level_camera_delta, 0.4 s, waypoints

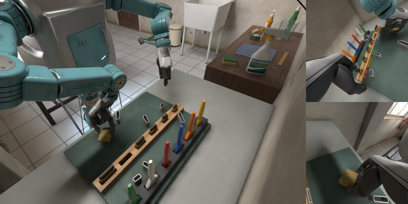R -198 496 394, 21 92 -33, -93 30 22, 30, tips 15 15 124, 15 75 125, 7 44 64. L 36 404 599, 0 100 0, -26 0 97, 26, tips 15 -18 124, 15 -75 125, 6 -44 74. Base. Camera 562, -2 67 75, 100 3 0

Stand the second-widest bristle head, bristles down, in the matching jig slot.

R512493485512523477485t501517498i502484497m500501499 L500500500500500500500t500500500m500500500
